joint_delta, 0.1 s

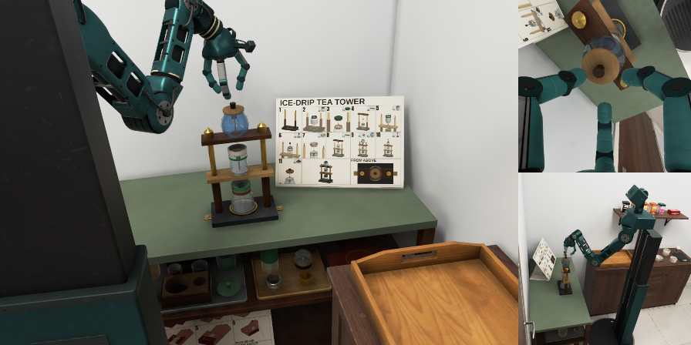R joints 31 29 115 -23 -101 -157, 460 -275 404, 10 -8 -99, -41 91 -11, 46, tips 0 -32 152, 27 15 152, -27 15 152. Torso joints 824. Base. Camera -653 -285 743, 88 -4 -47, -9 -99 -7

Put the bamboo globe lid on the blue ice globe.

R490408652489518508533t500482500i517510500m483510500 B500500500
